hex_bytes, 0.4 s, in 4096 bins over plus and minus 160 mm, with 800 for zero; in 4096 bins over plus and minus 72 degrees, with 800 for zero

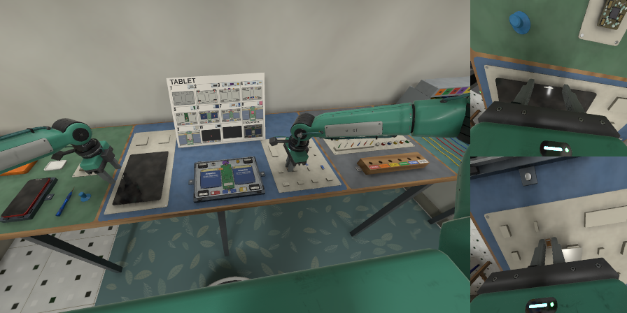R 226 568 462, 0 100 0, -15 0 99, 14. L -464 541 407, 8 100 1, -13 0 99, 60. Base. Camera 573, 0 74 68, 100 0 0

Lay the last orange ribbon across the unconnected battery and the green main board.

7FD7FA7F980F800800EAD800800800800800800754800800800
